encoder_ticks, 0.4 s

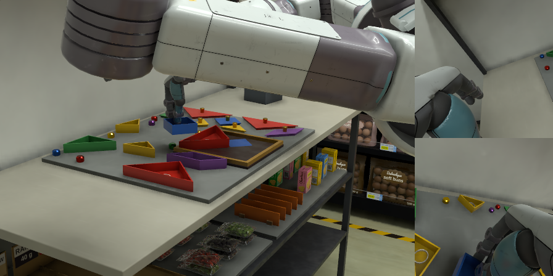R joints -31 104 46 120 53 -85 108, 628 -503 112, 1 0 -100, 51 -86 1, 0, tips 21 48 152, 33 66 154, 9 67 154. L joints 128 27 -79 122 70 -101 91, 597 -63 325, -1 0 -100, -100 0 1, 119, tips 22 14 152, 30 -130 154, 6 -130 154. Torso joints 444. Camera 280 1070 549, 15 -94 -30, -99 -17 2
1699,3232,2573,3417,2657,1083,3272,0,21,48,152,33,66,154,9,67,154,3503,2353,1146,3437,2843,905,3086,119,22,14,152,30,-130,154,6,-130,154,444

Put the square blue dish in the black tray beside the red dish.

1767,3038,2559,3489,2587,1005,3168,0,23,60,148,32,59,152,9,61,152,3503,2353,1146,3437,2843,904,3086,119,22,14,152,30,-130,154,6,-130,154,444
